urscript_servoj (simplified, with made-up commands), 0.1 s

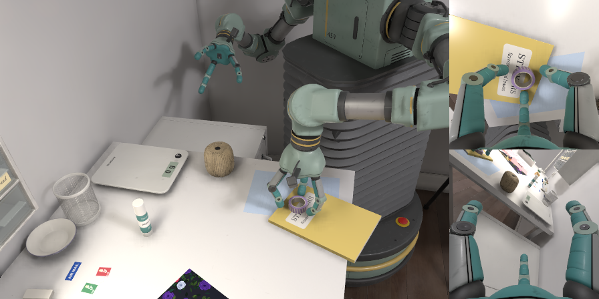R joints 2 40 9 139 -125 69 -130, 431 -188 234, 65 71 -27, 76 -64 13, 142, tips 0 -82 147, 71 41 147, -71 41 147. L joints 100 57 -108 112 -123 92 8, 478 313 148, 12 4 -99, 93 -35 10, 60, tips 0 38 146, 33 -19 146, -32 -19 146. Torso joints 199. Camera 872 837 811, -32 -72 -61, -88 47 -9
right: servoj([0.0282, 0.6906, 0.1564, 2.4284, -2.1882, 1.2091, -2.2631])
right: rq_move(0)
right: set_thumb([0.000, -0.082, 0.147])
right: set_index([0.071, 0.041, 0.147])
right: set_middle([-0.071, 0.041, 0.147])
left: servoj([1.7455, 0.9957, -1.8772, 1.9543, -2.1475, 1.6052, 0.1370])
left: rq_move(148)
left: set_thumb([0.000, 0.038, 0.146])
left: set_index([0.033, -0.019, 0.146])
left: set_middle([-0.032, -0.019, 0.146])
set_torso([0.199])

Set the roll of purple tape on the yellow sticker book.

left: servoj([1.7536, 0.9957, -1.8763, 1.9580, -2.1454, 1.6130, 0.1357])
left: rq_move(144)
left: set_index([0.033, -0.020, 0.146])
left: set_middle([-0.035, -0.020, 0.147])
